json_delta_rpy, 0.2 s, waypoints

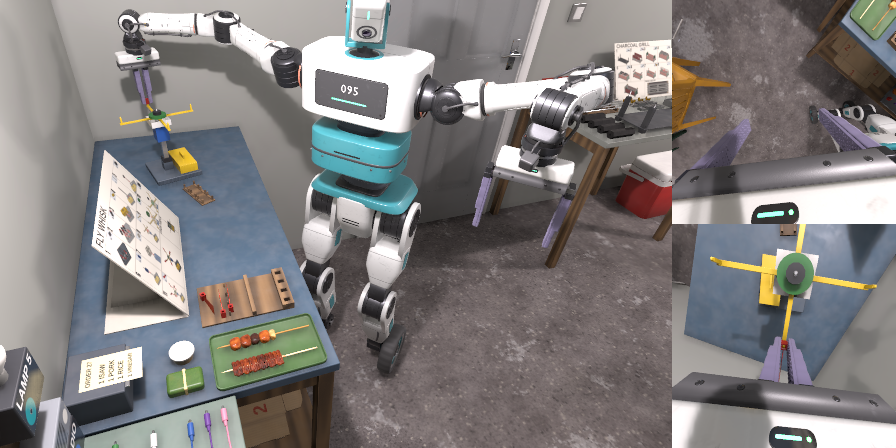R 101 -799 236, -2 -3 -100, 88 -48 0, 12. L 351 472 325, 0 0 -100, 0 -100 0, 128. Base. Camera 1170 453 871, -72 -33 -60, -45 89 5

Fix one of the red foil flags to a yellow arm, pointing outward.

{"right": {"position": {"x": 0.4, "y": 0.4, "z": -0.9}, "rotation": {"roll": 0.1, "pitch": -0.1, "yaw": 0.1}, "grip": 0.07}, "left": {"position": {"x": -0.2, "y": 0.2, "z": 0.2}}}
